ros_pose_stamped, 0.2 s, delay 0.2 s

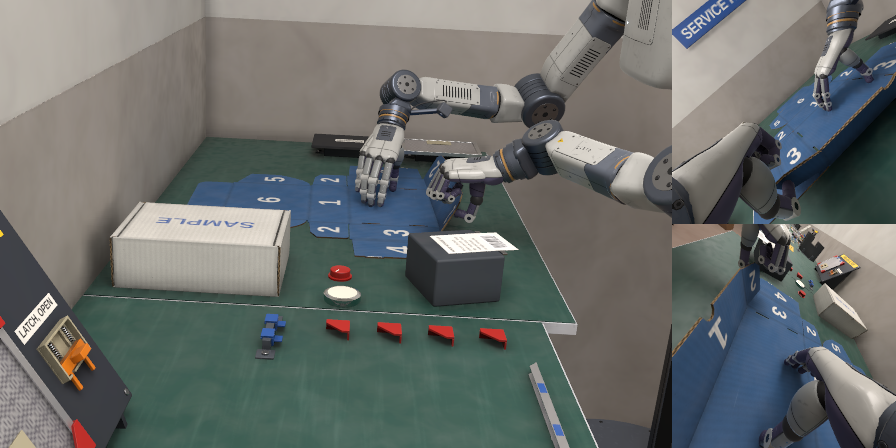R 544 -129 15, 2 1 -100, 29 96 1, 96, tips 15 -9 122, 21 105 124, 4 110 124, -12 107 121, -28 103 103. L 452 84 52, 37 -9 -92, -90 22 -38, 9, tips 16 -19 107, 20 -42 63, 6 -44 74, -10 -40 66, -21 -39 60. Camera 615 1524 520, 2 -94 -33, -100 -3 5
right_pose: {position: {x: 0.5438, y: -0.1294, z: 0.0149}, orientation: {x: 0.149, y: 0.989, z: 0.006, w: 0.009}}
right_gripper: {position: 0.0960}
right_thumb: {thumb_x: 0.0152, thumb_y: -0.0089, thumb_z: 0.1223}
right_index: {index_x: 0.0213, index_y: 0.1054, index_z: 0.1241}
right_middle: {middle_x: 0.0039, middle_y: 0.1101, middle_z: 0.1244}
right_ring: {ring_x: -0.0122, ring_y: 0.1066, ring_z: 0.1213}
right_little: {little_x: -0.0278, little_y: 0.1032, little_z: 0.1029}
left_pose: {position: {x: 0.4521, y: 0.0837, z: 0.0519}, orientation: {x: -0.604, y: 0.772, z: -0.153, w: 0.122}}
left_gripper: {position: 0.0091}
left_thumb: {thumb_x: 0.0164, thumb_y: -0.0186, thumb_z: 0.1066}
left_index: {index_x: 0.0204, index_y: -0.0418, index_z: 0.0635}
left_middle: {middle_x: 0.0063, middle_y: -0.0438, middle_z: 0.0744}
left_ring: {ring_x: -0.0098, ring_y: -0.0402, ring_z: 0.0661}
left_little: {little_x: -0.0214, little_y: -0.0388, little_z: 0.0598}

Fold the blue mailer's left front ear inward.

right_pose: {position: {x: 0.5417, y: -0.1305, z: 0.0032}, orientation: {x: 0.148, y: 0.989, z: -0.004, w: 0.000}}
right_gripper: {position: 0.0959}
right_thumb: {thumb_x: 0.0162, thumb_y: -0.0083, thumb_z: 0.1224}
right_index: {index_x: 0.0211, index_y: 0.1044, index_z: 0.1243}
right_middle: {middle_x: 0.0039, middle_y: 0.1044, middle_z: 0.1265}
right_ring: {ring_x: -0.0122, ring_y: 0.1061, ring_z: 0.1218}
right_little: {little_x: -0.0281, little_y: 0.1044, little_z: 0.1019}
left_pose: {position: {x: 0.5047, y: 0.0528, z: 0.0656}, orientation: {x: -0.496, y: 0.859, z: -0.112, w: 0.065}}
left_gripper: {position: 0.0092}
left_thumb: {thumb_x: 0.0157, thumb_y: -0.0186, thumb_z: 0.1063}
left_index: {index_x: 0.0204, index_y: -0.0419, index_z: 0.0637}
left_middle: {middle_x: 0.0063, middle_y: -0.0437, middle_z: 0.0740}
left_ring: {ring_x: -0.0098, ring_y: -0.0402, ring_z: 0.0666}
left_little: {little_x: -0.0210, little_y: -0.0389, little_z: 0.0602}
